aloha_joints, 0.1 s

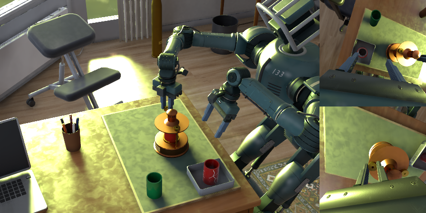R joints 96 26 -83 86 -85 99 -151, 499 -99 910, 0 1 -100, -52 85 1, 23. L joints 114 48 -88 119 -86 89 -102, 429 156 988, 36 -6 -93, 9 -99 10, 80. Torso joints 261. Base. Camera 1007 1242 1973, -27 -76 -59, -94 34 0
[1.989, 0.837, -1.536, 2.085, -1.494, 1.560, -1.772, 0.72, 1.670, 0.455, -1.452, 1.496, -1.490, 1.732, -2.634, 0.21, 0.261, 0.000, 0.000, 0.000]

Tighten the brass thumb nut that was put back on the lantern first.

[1.988, 0.836, -1.536, 2.084, -1.494, 1.560, -1.772, 0.72, 1.652, 0.459, -1.460, 1.503, -1.503, 1.715, -2.633, 0.16, 0.261, 0.000, 0.000, 0.000]
